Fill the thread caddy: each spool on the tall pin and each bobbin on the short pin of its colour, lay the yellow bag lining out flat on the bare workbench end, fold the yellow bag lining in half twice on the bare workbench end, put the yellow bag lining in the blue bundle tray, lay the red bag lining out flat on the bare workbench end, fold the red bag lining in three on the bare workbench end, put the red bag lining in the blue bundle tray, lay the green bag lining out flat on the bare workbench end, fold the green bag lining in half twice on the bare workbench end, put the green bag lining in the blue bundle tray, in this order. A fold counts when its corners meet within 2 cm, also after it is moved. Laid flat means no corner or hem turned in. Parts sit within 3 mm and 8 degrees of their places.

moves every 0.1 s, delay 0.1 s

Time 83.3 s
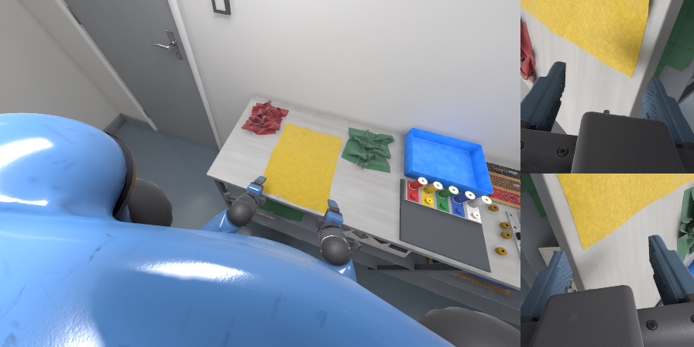C562 R566673301526570567525428565079e559642183 L501674327526570567474572435080e420643243

hold
R500512501500500500497 L501512501500500500493
R500526502 L501525502
R501536504 L502536503
R501541505 L502540503
R500535503 L501534502
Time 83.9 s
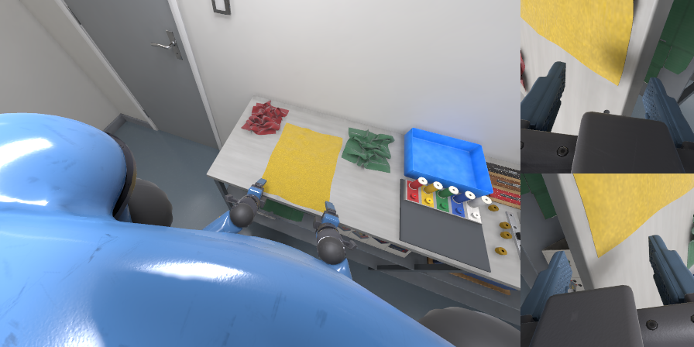C562 R566686303526570567525428565076e558642184 L501686328526570567474572435073e421644243

R499524499 L500524499
R496511491 L496512491
R494503483 L493503484
R493502479 L492502481
R494501482499500500483 L493502483499499500485
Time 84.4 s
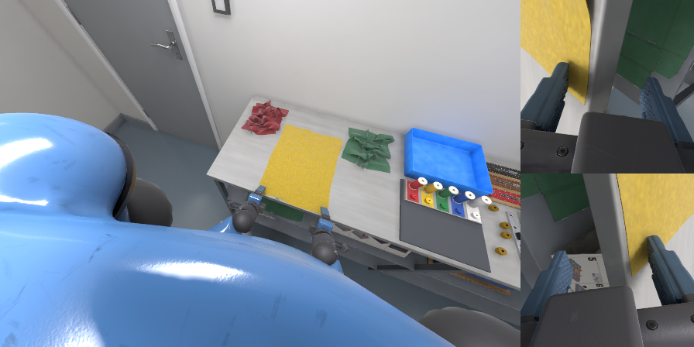C562 R565694299526569568525428564077e563640181 L500694325527569567474572436073e415642245

R499498494 L497498495
R504494507499501500463 L502494507499500501467
R506489514 L505491514
R506487514499500500461 L504491514499500500480
R503486508 L502489508
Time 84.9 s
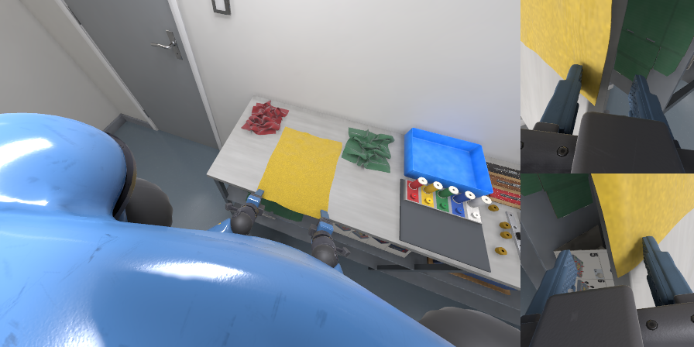C562 R565691299527569567525428565054e560641182 L500690326527569567475573436036e418642243

R500484501500500500473 L501485502499500501483
R498486495 L498485495
R497490492500500500478 L497489492500500500478
R497496491 L497496491
R498502493 L497502493
